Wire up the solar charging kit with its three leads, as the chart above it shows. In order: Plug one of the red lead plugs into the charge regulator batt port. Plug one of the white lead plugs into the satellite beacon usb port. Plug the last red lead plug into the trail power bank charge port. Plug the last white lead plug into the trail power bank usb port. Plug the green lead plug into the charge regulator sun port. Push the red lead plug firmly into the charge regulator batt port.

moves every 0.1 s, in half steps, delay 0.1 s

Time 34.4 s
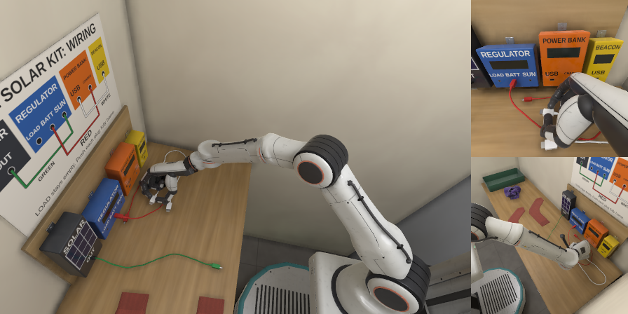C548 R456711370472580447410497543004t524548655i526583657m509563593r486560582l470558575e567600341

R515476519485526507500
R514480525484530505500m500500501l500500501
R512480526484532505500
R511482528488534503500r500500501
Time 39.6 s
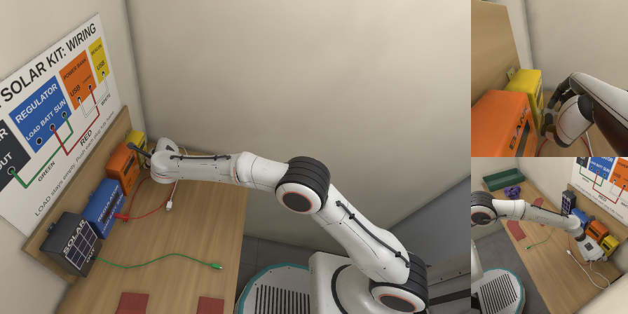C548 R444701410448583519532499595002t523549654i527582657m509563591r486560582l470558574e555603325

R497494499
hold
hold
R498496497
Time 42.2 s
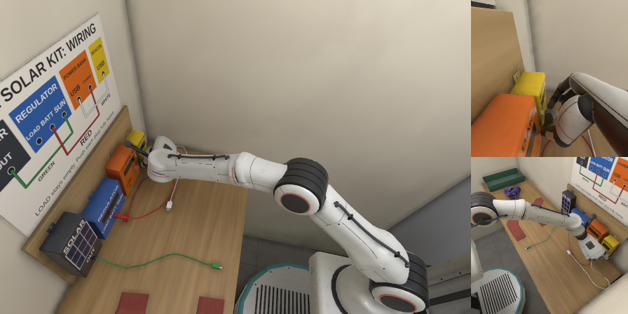C548 R442699410447583519532499595002t524550654i527583657m509564589r485561580l469559572e554604325

Rt504513494i502486492
R504498499t501505498i502495498
R503498501t499500499i501501500r500500501
Rt498499499i500502500r500500501
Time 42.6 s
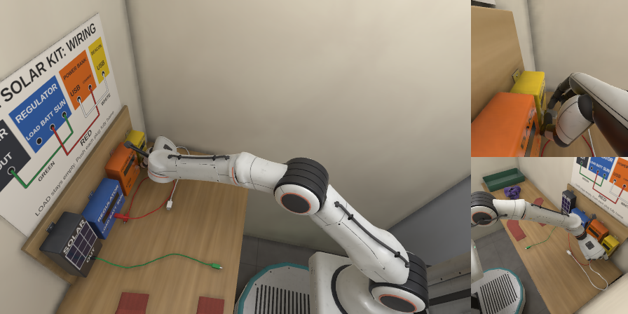C548 R443699410447583519532499595002t525549655i527582657m509564589r485561579l469559572e554603325

Rt499498500i500503500r500501500
Rt500496500i500504500m500500502r500500501l500499501
Ri499504500m500499508r500498506l500499504
Rt500498500m500499508r500499506l500498504
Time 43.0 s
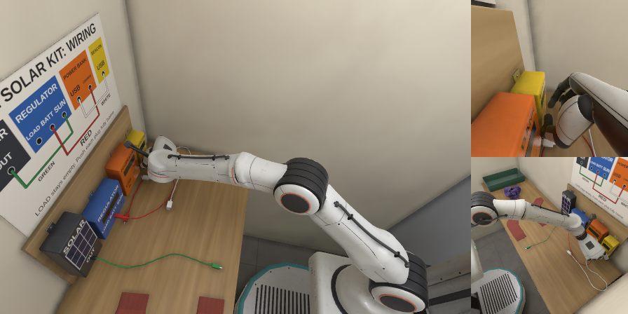C548 R442699410447583519532499595007t524546654i527586657m509564591r486561581l469558573e554604325

Rm499500509r500500506l501498508
Rm499499508r500501505
Ri499500499m500499506r500500503l501501504
Rm500500503r500499502l501500503
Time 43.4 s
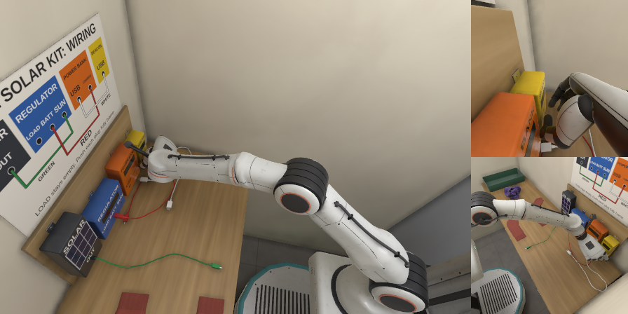C548 R442699410447583519532499595009t524545654i526588657m509562603r486560589l469556582e554604325

Rm500500502r500499502
hold
Rr500499502l500499501
R502498496t500497500i499503500
R505502482500494500500t500496500r500499501
R510506465500486500500r500499501
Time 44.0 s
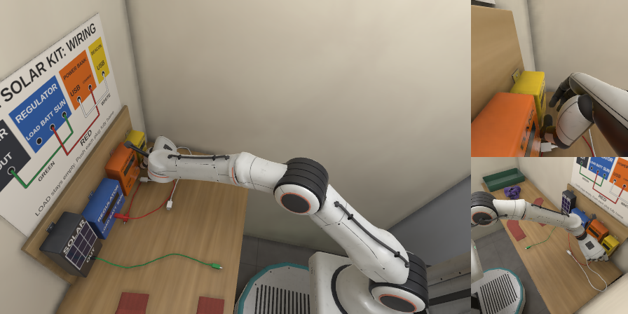C548 R443699410447583519532499595009t524545654i525589656m509561605r486558593l469555585e554603325

R517510449501476504500i500501500r500499501
R519516438501468504500
R521518434501468502500
R519518438499472498500
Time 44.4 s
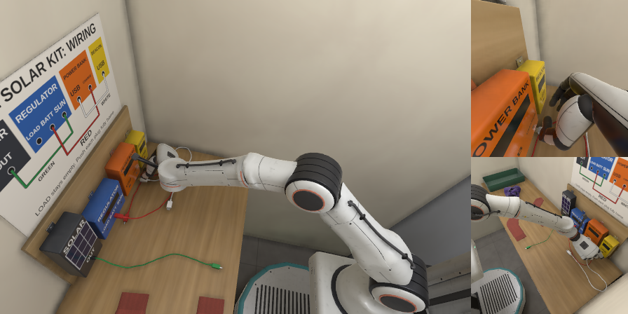C548 R445702399443582510515498599014t524541654i525592656m509562605r486557594l469555585e558595323

R514516452498484497500
R508516468498492497500
R504508483
R504502495
